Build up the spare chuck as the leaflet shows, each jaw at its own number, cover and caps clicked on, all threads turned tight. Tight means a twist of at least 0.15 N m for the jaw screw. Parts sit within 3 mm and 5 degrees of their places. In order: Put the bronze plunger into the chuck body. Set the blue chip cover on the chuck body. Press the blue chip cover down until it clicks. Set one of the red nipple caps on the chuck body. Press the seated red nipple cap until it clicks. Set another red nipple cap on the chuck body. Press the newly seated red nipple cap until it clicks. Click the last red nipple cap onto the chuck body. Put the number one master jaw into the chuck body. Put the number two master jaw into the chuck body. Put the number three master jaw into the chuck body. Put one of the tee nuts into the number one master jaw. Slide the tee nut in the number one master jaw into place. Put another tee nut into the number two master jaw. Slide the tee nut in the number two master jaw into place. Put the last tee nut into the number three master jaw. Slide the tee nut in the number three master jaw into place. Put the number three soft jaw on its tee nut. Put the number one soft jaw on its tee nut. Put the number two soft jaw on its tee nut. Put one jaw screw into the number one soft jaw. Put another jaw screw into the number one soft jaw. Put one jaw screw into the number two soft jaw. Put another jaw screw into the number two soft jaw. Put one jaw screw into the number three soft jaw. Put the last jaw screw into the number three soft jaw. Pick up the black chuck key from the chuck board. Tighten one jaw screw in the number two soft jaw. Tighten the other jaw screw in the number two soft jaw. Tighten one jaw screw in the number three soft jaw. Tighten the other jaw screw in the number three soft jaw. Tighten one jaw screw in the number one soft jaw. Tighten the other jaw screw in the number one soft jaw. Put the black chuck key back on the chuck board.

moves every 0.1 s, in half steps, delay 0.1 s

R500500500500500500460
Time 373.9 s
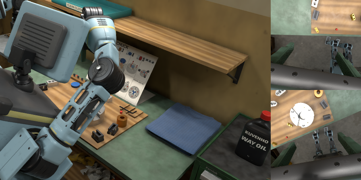C530 R463641526500600500564501423110e486614457 L372651586500600500564500423110e309614545

R514510486500500500460
R537526465500500500460
R563542445500500500460
R577552433500500500469
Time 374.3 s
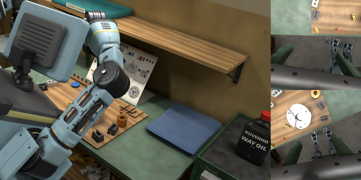C530 R468645522500600500564500423069e490615453 L371651586500600500564500423110e309614545

R581556427e570530417
R579554427e560532415
R579554425e556538415
R579556425e550544415
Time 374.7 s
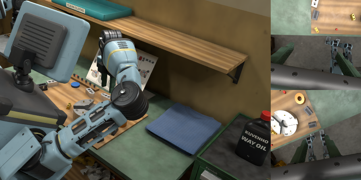C530 R486657506500600501564501423045e506622436 L372651586500600500564500423110e309614545

R581556425498500500500e540544415
R581556427e533546419
R569546439e525542430
R551534453e515530448
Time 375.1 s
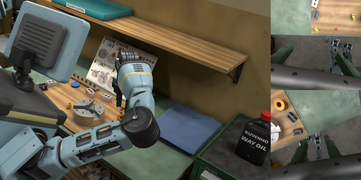C530 R503669490500600500564500423045e515632417 L372651586500600500564500423110e309614545

R529520471
R512508490
hold
hold
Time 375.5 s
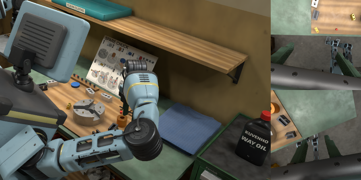C530 R509673485500600500564500423045e517637409 L372651586500600500564500423110e309614545

hold
L500500500
L500502502500500498500
L498504504500498494500
L498506506500498492500
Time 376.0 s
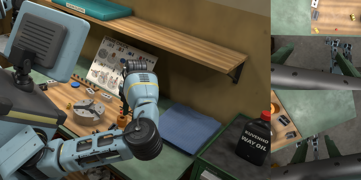C530 R509673485500600500564500423045e517637410 L372652586501600500564500423110e308614545

R498500500 L498508510500496490500e482528512
L500510512498496486500e476538520
L500514516498496482500e474544520
L504516516498496480500e474548520
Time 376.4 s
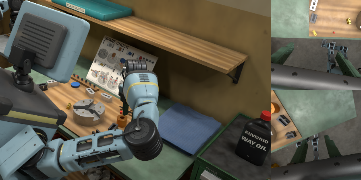C530 R509673485500600500564500423045e517637410 L371654589510599500565493425110e305620548

L510518516498496478500e476558526
L514518518498496476500e479564530
L522520518498498474500e485568536
L532520517495498472500e491574542
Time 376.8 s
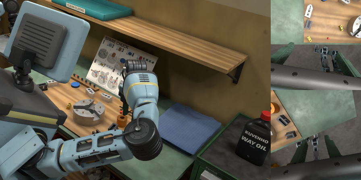C530 R509673485500600500564500423045e517637410 L374658592528596498565480427110e299632554

L542518515495500472500e499576546
L552512513495502472500e511574550
L560510509495504472500e523574554
L568510505494504476500e533570555
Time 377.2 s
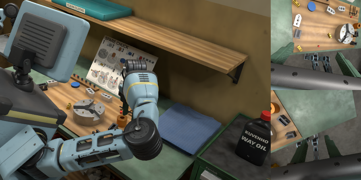C530 R509673485500600500564500423045e517636410 L384661596547588495559464428110e299648563

L572512499490506480500e543566557
L572518493486508488500e553556557
L568524487486508498500
L566528481486508506500e563532547
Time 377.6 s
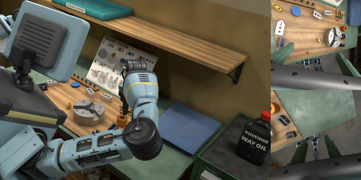C530 R509673485500600500564500423045e517637410 L399664595557581485550451429110e308663576

Re498494498 L568528475486508510500e569520545
Re498498496 L568526473490510514500e573508541
L569520467494510518500e581498541
Re502504502 L565514465500510520500e579484533
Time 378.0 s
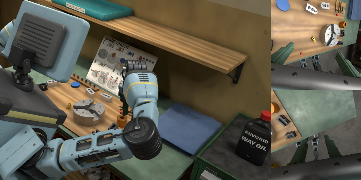C530 R509673485500600500564500423045e517636410 L413670590548584474550449429110e323668586

Re502508504 L557512465504508522500e574476525
Re500504502 L549510467506506524500e572472521
L539508471508504524500e566466513
L532508477512502524500e554462507
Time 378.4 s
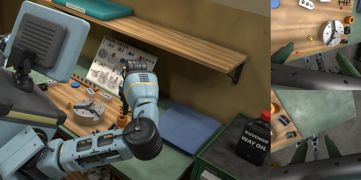C530 R509673485500600500564500423045e517637410 L425673583532591475554461425110e340663592

L526506482514500522500e552460503
L520504486514500522500e546460499
L516502490514498520500e544462497
L512500492514496518500e536464495
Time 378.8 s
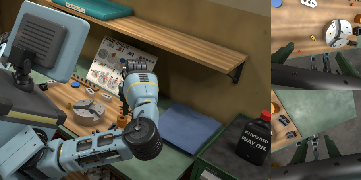C530 R509673485500600500564500423045e517636410 L431674579515598484559478422110e352654593

L510498494514496516500e530464493
L506498496514496514500e526466492
L504498498512498512500
L502496500510498508500e516480494
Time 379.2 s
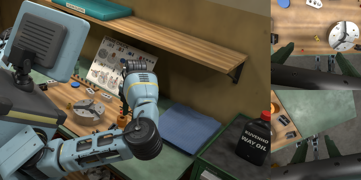C530 R509673485500600500564500423045e517636410 L433673578504600495563494422110e359646591

L502496502506498506500
L502498500504498504500
hold
hold
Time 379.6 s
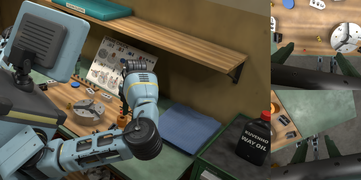C530 R509673485500600500564500423045e517636410 L433673578500600500564500423110e362643590

hold
R486500482 L530514483500496500460e522494498
R469500461 L563530467500492500460e556490493
R459500445 L587540454500488500465e582492489
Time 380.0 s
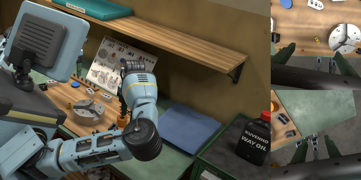C530 R506673482500600500564500423045e517636408 L437675576500600500566500425096e364643590

R455500441 L599544448500486500500
R461500453 L603546446500486500500
R471500469 L605548446500486498500
R486500484 L605548446500486498500e601508462
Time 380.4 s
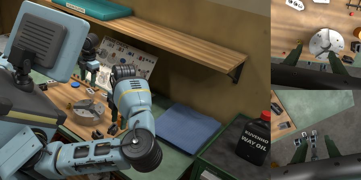C530 R498673471501600500564500423045e516637399 L459684564499600500573500432068e384642587

R496500494 L605548446500486498500e599508454
L605548446500486498500
L605548446500486500500
L603548448500486500500
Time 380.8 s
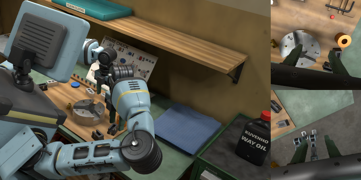C530 R497673470500600500564500423045e516637397 L482695553499600500580500440068e406645577

L601546448502486498500
L583536458502488498500e571522427
L559526469500492498500e547514443
L530512485500496498500
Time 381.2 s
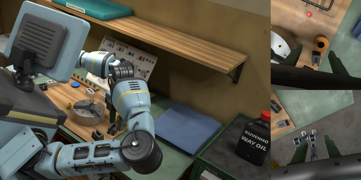C530 R497673470500600500564500423045e516638397 L501704543499600500585501448068e425651561

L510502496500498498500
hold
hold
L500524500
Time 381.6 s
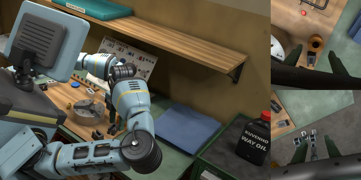C530 R497673470500600500564500423045e516637397 L504705542500600500586500449068e428652557

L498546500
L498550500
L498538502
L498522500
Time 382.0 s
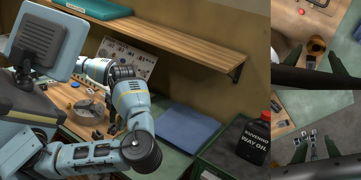C530 R497673470500600500564500423045e516638397 L504713542500600500586500449068e428656558

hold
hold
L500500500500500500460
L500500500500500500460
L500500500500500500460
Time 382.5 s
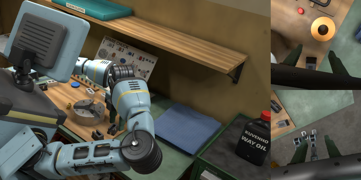C530 R497673470500600500564500423045e516638397 L503715541500600500586500449068e428658559

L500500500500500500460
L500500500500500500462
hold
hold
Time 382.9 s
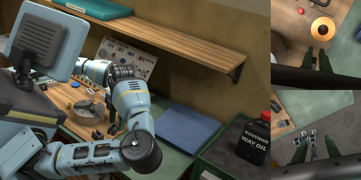C530 R497673470500600500564500423045e516638397 L503715541500600500586500449010e428658559

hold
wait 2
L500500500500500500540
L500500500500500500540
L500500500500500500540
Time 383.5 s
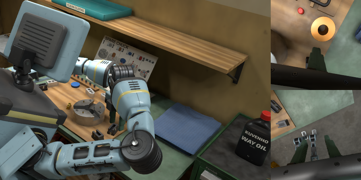C530 R497673470500600500564500423045e516638397 L503715541500600500586500449002e428658559

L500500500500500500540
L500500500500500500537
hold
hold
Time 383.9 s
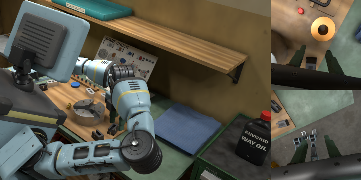C530 R497673470500600500564500423045e516638397 L503715541500600500586500449059e428658559

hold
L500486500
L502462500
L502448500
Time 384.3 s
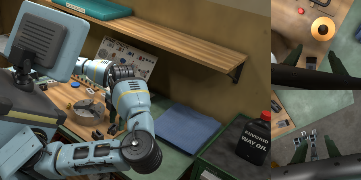C530 R497673470500600500564500423045e516638397 L503714541500600500586500449068e428658559

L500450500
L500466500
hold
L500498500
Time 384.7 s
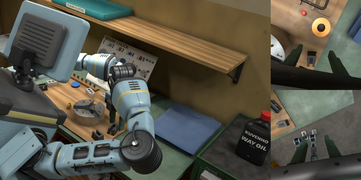C530 R497673470500600500564500423045e516637397 L503704542500600500586500449068e428653557

hold
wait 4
L517500528e508496486
L535500551e519506468
L537500555
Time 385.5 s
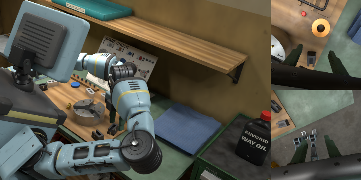C530 R497673470500600500564500423045e516637397 L505704544500600500586500449068e429653556

L529502543
L516500524
hold
hold
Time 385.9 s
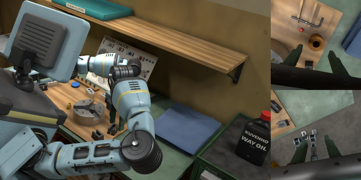C530 R497673470500600500564500423045e516638397 L511704553500600499586500449068e434656548

L500500502502500498500
hold
hold
L500526500
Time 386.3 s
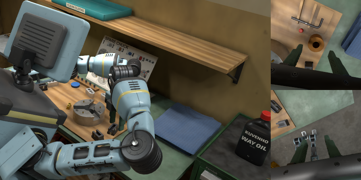C530 R497673470500600500564500423045e516638397 L511704553501600500586500449068e434656549

L500550500
L500556500
L500542500
L500524500
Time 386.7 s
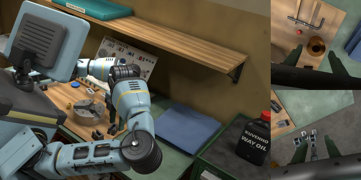C530 R497673470500600500564500423045e516638397 L511712553500600500586500449068e434660551

L500508500500500502500
hold
hold
hold
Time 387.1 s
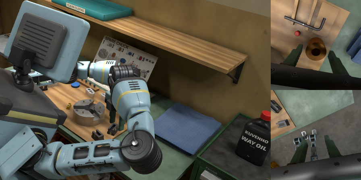C530 R497673470500600500564500423045e516638397 L511715553500600500586500449068e434662550

L500500500500500500460
L500500500500500500460
L500500500500500500460
L500500500500500500490
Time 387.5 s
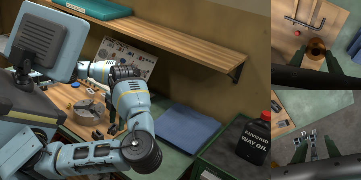C530 R497673470500600500564500423045e516638397 L511715553500600500586500449052e434662550

L500500500500500500490
L500500500500500500490
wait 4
L500480500
L496458500
Re500500502 L474434498500498498500e473454537
L448424497500496498500e451442565
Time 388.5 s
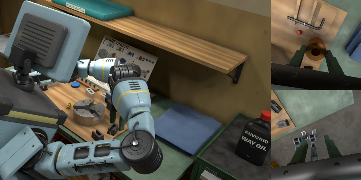C530 R497673470500600500564500423045e516638397 L510710553500600500586500449052e434660550

L426432499500494500500e433444575
L416452496498494500500
L406464494498492500500
L396470494498492500500
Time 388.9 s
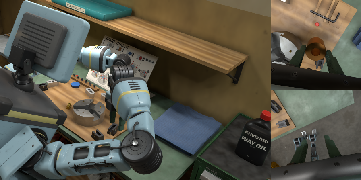C530 R497673470500600500564500423045e516638397 L494698552501600500588500453052e421649565

L388480496500492500500e409474564
L382494494500492502500e407484558
L394502494498492502500e415492548
L420502495498494500500
